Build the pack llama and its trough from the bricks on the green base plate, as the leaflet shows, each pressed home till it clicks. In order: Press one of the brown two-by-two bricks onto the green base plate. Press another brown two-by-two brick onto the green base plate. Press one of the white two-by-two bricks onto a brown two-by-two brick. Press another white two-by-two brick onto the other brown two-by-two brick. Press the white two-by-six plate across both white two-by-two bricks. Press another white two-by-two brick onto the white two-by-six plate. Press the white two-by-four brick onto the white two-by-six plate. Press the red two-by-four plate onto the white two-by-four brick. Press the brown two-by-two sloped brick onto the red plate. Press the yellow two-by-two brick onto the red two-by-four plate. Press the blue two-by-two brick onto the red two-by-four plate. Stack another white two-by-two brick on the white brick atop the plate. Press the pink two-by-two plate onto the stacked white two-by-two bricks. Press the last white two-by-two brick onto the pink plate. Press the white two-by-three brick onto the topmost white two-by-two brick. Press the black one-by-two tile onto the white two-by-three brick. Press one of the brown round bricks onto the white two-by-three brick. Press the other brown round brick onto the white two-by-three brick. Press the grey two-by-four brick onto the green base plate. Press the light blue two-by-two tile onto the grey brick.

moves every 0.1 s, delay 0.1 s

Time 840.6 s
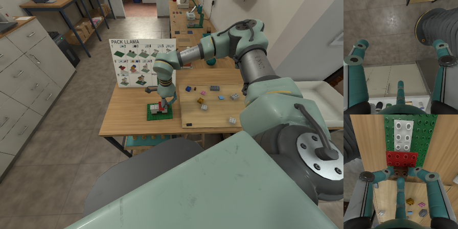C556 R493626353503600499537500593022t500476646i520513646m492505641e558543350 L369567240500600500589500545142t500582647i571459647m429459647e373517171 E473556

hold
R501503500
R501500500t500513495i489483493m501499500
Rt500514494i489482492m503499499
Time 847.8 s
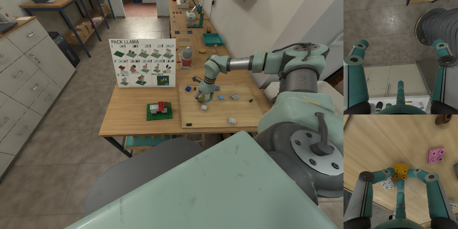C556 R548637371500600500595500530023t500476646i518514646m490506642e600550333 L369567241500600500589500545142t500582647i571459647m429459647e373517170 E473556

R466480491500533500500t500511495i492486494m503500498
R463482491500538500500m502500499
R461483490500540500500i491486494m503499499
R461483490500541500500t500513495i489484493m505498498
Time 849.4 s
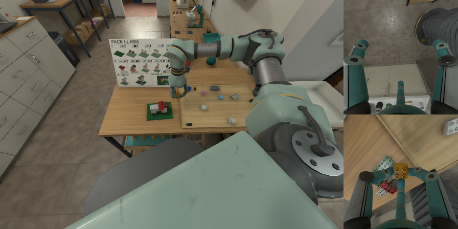C556 R503617361500600500527500404023t500475646i520512646m491506641e570549348 L369567240500600500589500545142t500582647i571459647m429459647e373517170 E473556

R461485490500541500500m503498498
R461486489500542500500
R459491489500539500500
R457497489500534500500
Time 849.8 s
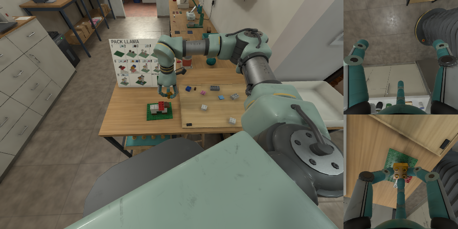C556 R491613358500600500485500401023t500475646i520512646m491506641e559549350 L369567240500600500589500545142t500582647i571459647m429459647e373517170 E473556

R462507490500525500500
R474516493
R487519496501508501500i489483492m502498499
R496515498
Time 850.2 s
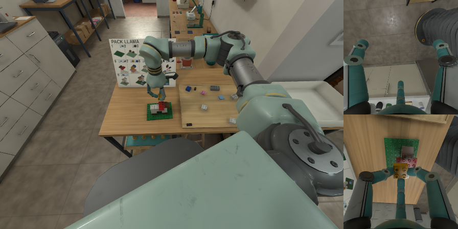C556 R480615356501600500460500408023t500475646i520512646m491506641e550553351 L369567240500600500589500545142t500582647i571459647m429459647e373517170 E473556

hold
hold
hold
hold
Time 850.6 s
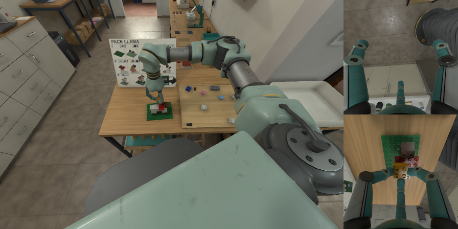C556 R479618355500600500458500409023t500475646i520512646m491506642e550555351 L369567240500600500589500545142t500582647i571459647m429459647e373517170 E473556

hold
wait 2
Rt501513495i489484492m501499499
hold
hold
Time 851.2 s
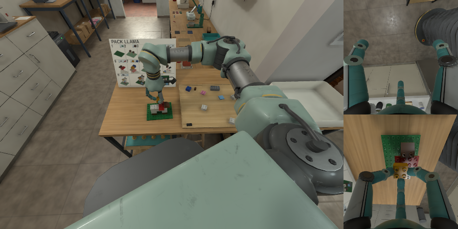C556 R479618355500600500458500409023t500475646i520512646m491506642e550555351 L369567240500600500589500545142t500582647i571459647m429459647e373517170 E473556

R502499500
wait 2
R503500499500498496500
R505502499501497493500
R505507499501497493500
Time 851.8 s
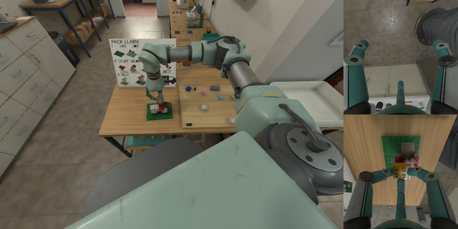C556 R479619355502600500459501409024t500475646i520512646m490506642e548554351 L369567240500600500589500545142t500582647i571459647m429459647e373517170 E473556

R505512499
R504511499
R504509499
R504505500
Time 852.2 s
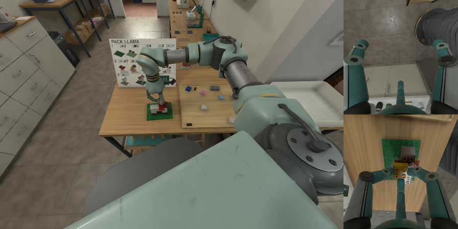C556 R481622355506600501461503408024t500475646i520512646m490506642e547555351 L369567240500600500589500545142t500582647i571459647m429459647e373517170 E473556

hold
R503502500
hold
R502501499
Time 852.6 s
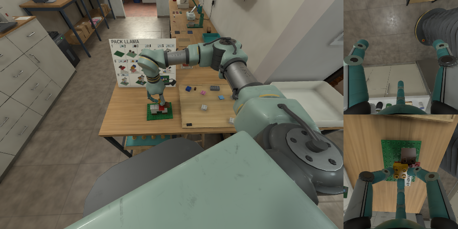C556 R481623355506600501461504408024t500475646i520512646m490506642e548556351 L369567240500600500589500545142t500582647i571459647m429459647e373517170 E473556

R501501499t501514494i488484492m501498499
hold
hold
hold
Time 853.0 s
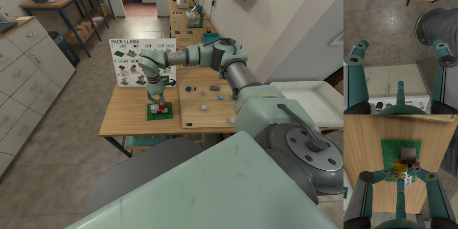C556 R481623355506600501461504408023t500475646i520512646m490506642e547556351 L369567240500600500589500545142t500582647i571459647m429459647e373517170 E473556

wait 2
R502503499
R502507499
R502509499
R502511499
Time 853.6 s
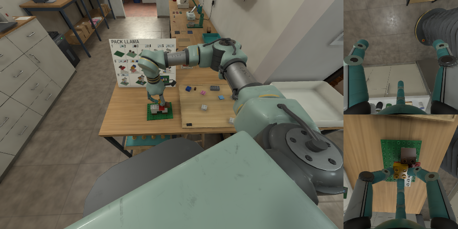C556 R481624356506600501461504408023t500475646i520512646m490505642e547556351 L369567240500600500589500545142t500582647i571459647m429459647e373517171 E473556

R502510500t501515494i487483491
R502508499t501515494m502498498
R502504499t501516494i486482491m503497498
R502500499t501517493i485482490m504497497
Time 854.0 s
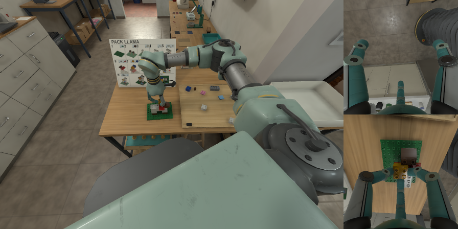C556 R481625356506600502461504408023t500475646i520512645m491505641e547557351 L369567241500600500589500545142t500582647i571459647m429459647e373517171 E473556

R502499499t501518492i484481489m505497497
R501499499t501518492
Rt501518492
R501499499500500500500t501518492
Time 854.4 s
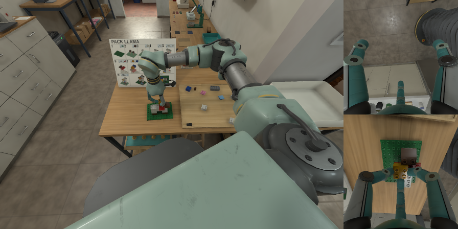C556 R481625355507600501461504408023t500476646i519512645m491505641e547556351 L369567241500600500589500545142t500582647i571459647m429459647e373517171 E473556

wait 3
Rt501509497i491491496m502499499
R502498499t500499500i499500500m500500501
R502497499t500498500i501501500m499501500
R502495500t500497500i502501500m498501500
R502485500t500497500i503501500m497502500
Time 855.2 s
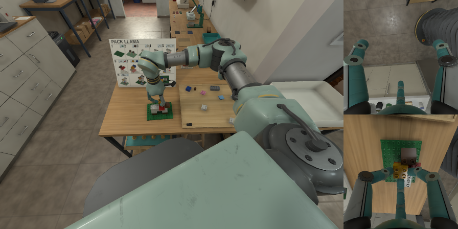C556 R481624355507600501461504408026t500473646i521513646m490506642e547556351 L369567240500600500589500545142t500582647i571459647m429459647e373517170 E473556

R503474501t500494500i506503500m489506502
R511465508500497501500t500495500i507503500m486508504
R521464518500492501500t500497500i505502500m487508504
R538479532499482501500m491506503
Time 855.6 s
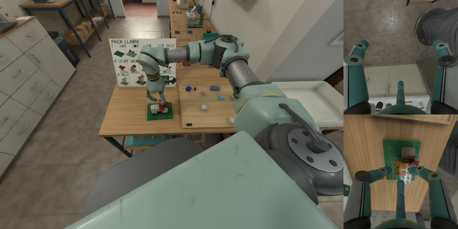C556 R482617356507600502462504408042t500467646i527516646m480512644e550551351 L369567240500600500589500545142t500582647i571459647m429459647e373517170 E473556

R551499545499472502500m495503501
R561517553499464502500m497502501
R565526557499460503500
R567530558498459503500
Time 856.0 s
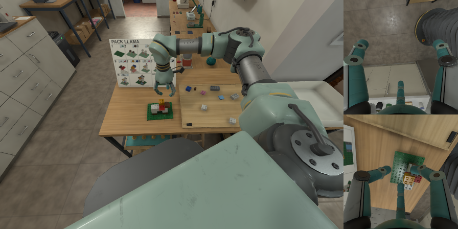C556 R496617369504600502488502401049t500467646i528516646m473516646e563549349 L369567240500600500589500545142t500582647i571459647m429459647e373517171 E473556

R567531558498459502500m499500500
R565531556498460502500
R562531553499463502500m499500500
R550529542500473501500
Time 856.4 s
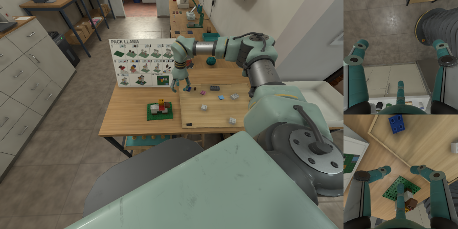C556 R513625384502600500525500403049t500467646i528516646m472516646e571552347 L369567240500600500589500545142t500582647i571459647m429459647e373517170 E473556

R537526530500483501500
R521517517
hold
R504502502501499500500
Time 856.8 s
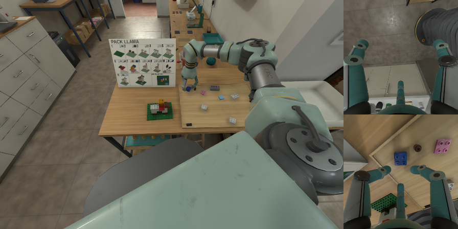C556 R526634396500600499547499411049t500467646i528516646m472516646e573556346 L369567240500600500589500545142t500582647i571459647m429459647e373517170 E473556

hold
hold
hold
hold
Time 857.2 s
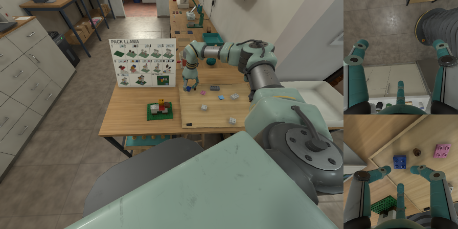C556 R527634396500600500547500412049t500467646i528516646m472516646e573556346 L369567240500600500589500545142t500582647i571459647m429459647e373517170 E473556

R500499499
hold
R499499499
hold
R500499499
hold
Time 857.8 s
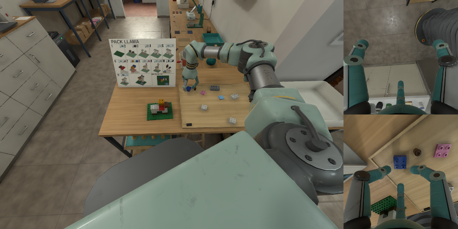C556 R526634396500600500547500412049t500467646i528516646m472516646e573556346 L369567240500600500589500545142t500582647i571459647m429459647e373517170 E473556

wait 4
R500504499
R500509499
R500514498
R500516498
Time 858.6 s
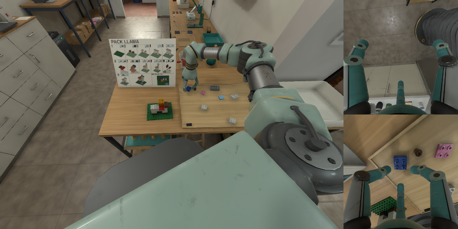C556 R526637396500600500547500412049t500467646i528516646m472516646e572557347 L369567240500600500589500545142t500582647i571459647m429459647e373517170 E473556

R500514499
R500511499
hold
hold
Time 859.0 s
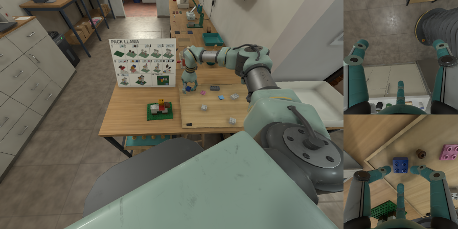C556 R526641396500600500547500412049t500467646i528516646m472516646e571560346 L369567240500600500589500545142t500582647i571459647m429459647e373517170 E473556

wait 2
Rt500503500i497498500m503498500
Rt500511500i491494500m510495500
Rt500502499i496498499m504498499
Rt500501500i499499500m502499500
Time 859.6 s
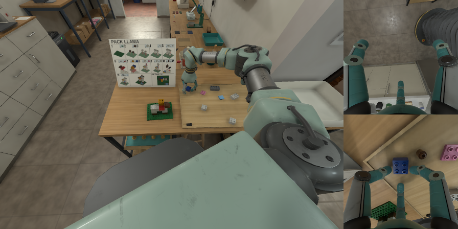C556 R526641396500600500547500412039t500473646i524514646m476514647e571560346 L369567240500600500589500545142t500582647i571459647m429459647e373517170 E473556

Rt500501500i499499500m501499500
Rt500507499i493496498m508496498
Rt500512497i486492495m514492495
Rt500499500i501500500m501500500
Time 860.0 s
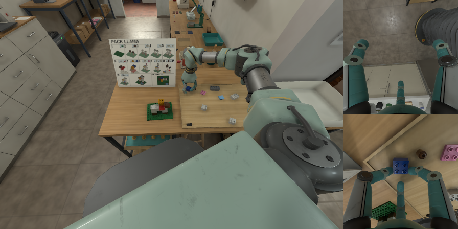C556 R526641396500600500547500412033t500475646i521513646m481511646e571560346 L369567240500600500589500545142t500582647i571459647m429459647e373517170 E473556

Rt500503499i497495499m501499500
Rt500508497i492490496m504497498
R501498499t500513495i486489493m511493494
R501493499
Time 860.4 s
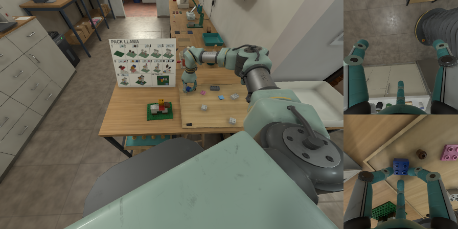C556 R526641396500600500547500412027t500475646i520513646m486508644e571560346 L369567240500600500589500545142t500582647i571459647m429459647e373517170 E473556

R500486498500499500500t500513495i487488493m507496496
R494477490500497500500i490485493m503499499
R486469479500493500500
R473465462500488500500i491484494
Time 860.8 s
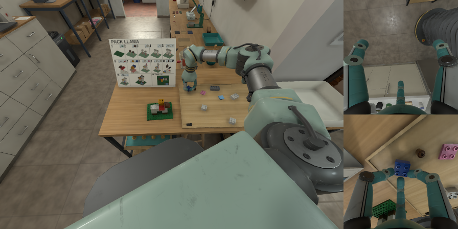C556 R526638396500600500548500412019t500476646i516515645m494503639e572558346 L369567240500600500589500545142t500582647i571459647m429459647e373517170 E473556

R463463448500482500500
R455464438500478500500i492483493e497477502
R452465433500476500500e489477504
R451465432499476500500
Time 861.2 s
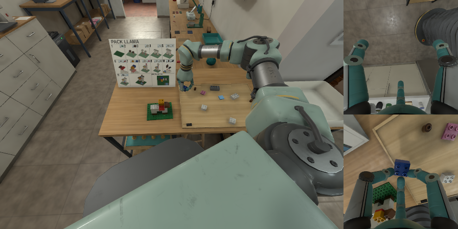C556 R514627381500600501563500422019t500476646i517514645m495503639e573550347 L369567240500600500589500545142t500582647i571459647m429459647e373517170 E473556

R451465431499476500500
R451465431499476500500i492483493
R451467431499476500500
R452475433499478500500
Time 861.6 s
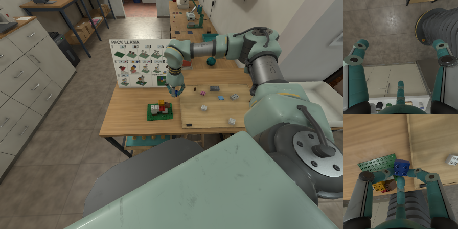C556 R499618361500600501580500441019t500476646i518514645m495503639e566545349 L369568240500600500589500545142t500582647i571459647m429459647e373518170 E473556

R455486437499481500500
R467502452500487500500
R481514470
R493516486t499513495i492482493
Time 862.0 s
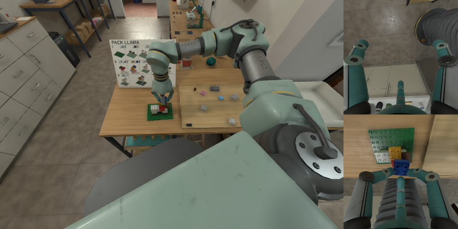C556 R487613345500600500590500456019t500476646i518513645m495503639e556543350 L369568240500600500589500545142t500582647i571459647m429459647e373518171 E473556

R499511495
hold
hold
hold
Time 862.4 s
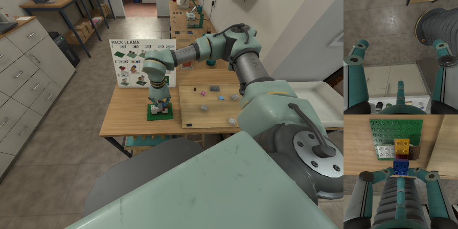C556 R485618341500600500591500458020t500475646i519512646m495503639e553546351 L369568240500600500589500545142t500582647i571459647m429459647e373518170 E473556

hold
hold
hold
hold
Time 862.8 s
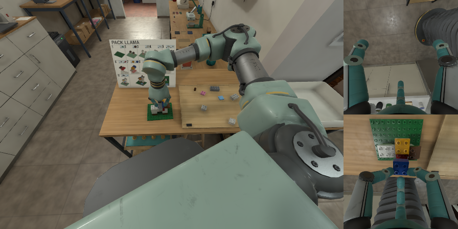C556 R485618341500600500591500458020t500475646i520512646m495503639e553546351 L369568240500600500589500545142t500582647i571459647m429459647e373518170 E473556

hold
hold
R502499500
hold
Rt499513495i491484494
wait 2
R502503501500498501500
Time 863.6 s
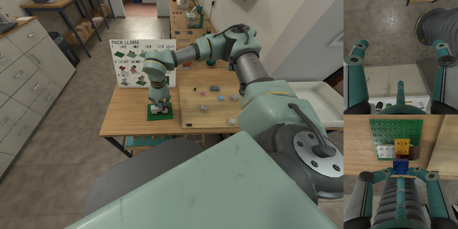C556 R485618341500600500591500458021t500475646i521512647m495503639e554546351 L369568240500600500589500545142t500582647i571459647m429459647e373518170 E473556

R502508502501496501500t499513495i490485493m499500501
R502513503501495501500
R503516502501497501500
R503513502t499512495i490486493
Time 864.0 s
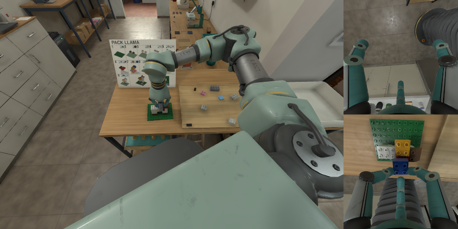C556 R485620342499600501592501461021t500476646i521512647m494503640e554548351 L369568240500600500589500545142t500582647i571459647m429459647e373518170 E473556

R504509502t499511496m499501501
R503505502t499511496i491487494
R503503502t499511496m498501501
hold
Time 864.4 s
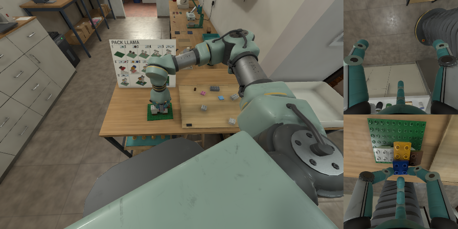C556 R486623343499600501592501462022t500476646i521512647m494504641e555549351 L369568240500600500589500545142t500582647i571459647m429459647e373518170 E473556

R502502500t499511496
Rt499511496
R502502499t499511496
R502504499t499511496i490487494m501500500
